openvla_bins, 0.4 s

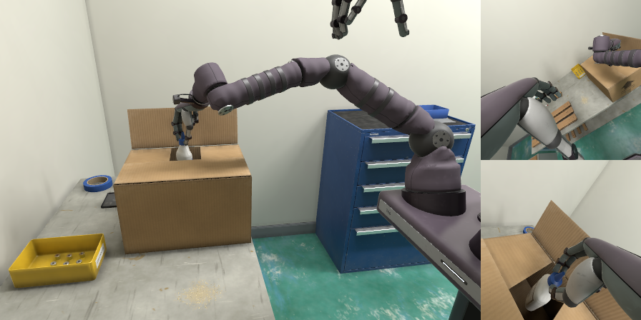R -187 -70 1033, -14 88 45, -57 -44 69, 22, tips 15 22 139, 24 59 141, 6 59 140, -9 36 57, -23 36 52. L 249 -245 598, 0 92 38, 99 -6 13, 114, tips 15 24 137, 21 -109 141, 4 -109 141, -13 -110 136, -28 -111 118. Camera 612, 0 -92 -38

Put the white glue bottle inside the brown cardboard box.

124 160 138 127 158 142 16 128 128 128 128 128 128 128 128 128 128 128 128 128 128 128 128 128 128 128 128 128 255 128 128 128 128 128 128 128 128 128 128 128 128 128 128 128
